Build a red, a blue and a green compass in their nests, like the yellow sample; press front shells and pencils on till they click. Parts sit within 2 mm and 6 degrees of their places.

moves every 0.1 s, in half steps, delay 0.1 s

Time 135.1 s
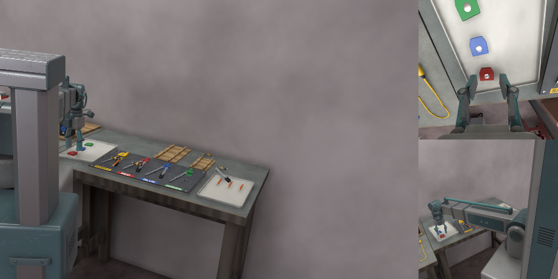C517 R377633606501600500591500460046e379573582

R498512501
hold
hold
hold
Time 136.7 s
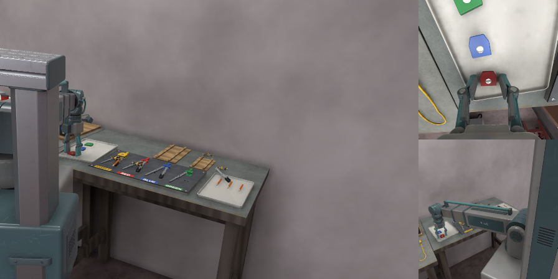C517 R376638606500600500592500460046e378578581

hold
hold
hold
hold
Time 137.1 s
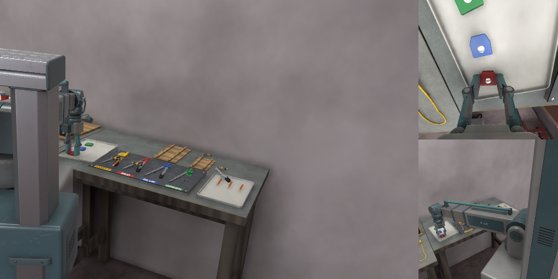C517 R376638606500600500592500460033e378578581

hold
R500494500500500500490
R503484501
R512464500
R527448498
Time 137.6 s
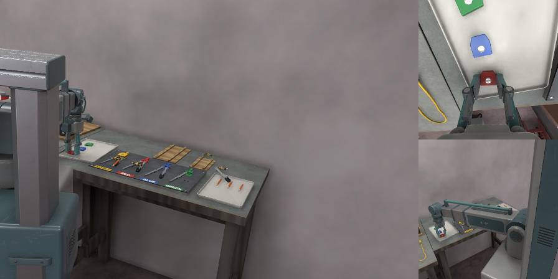C517 R376637606500600500592500460033e378578581

R560446495500498500500
R593456493500496500500
R617474490
R628490490500496500500
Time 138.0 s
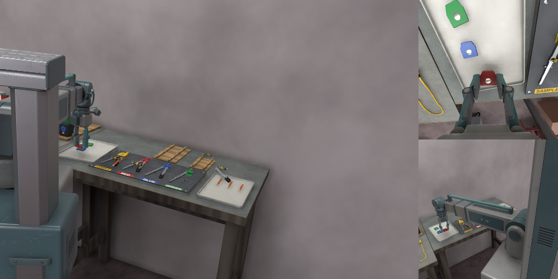C517 R387628605500600500592500461033e386571581

R633498490499496498500
R634500492499496498500
R634500492499496498500
R633500490500496500500
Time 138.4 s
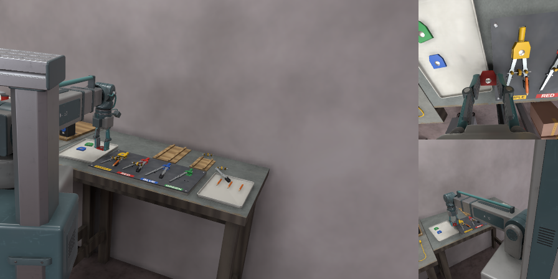C517 R410627604500600500593500463033e404569579

R635500489500496500500
R633500490499496498500
R628500490501496497500
R620502491501496497500
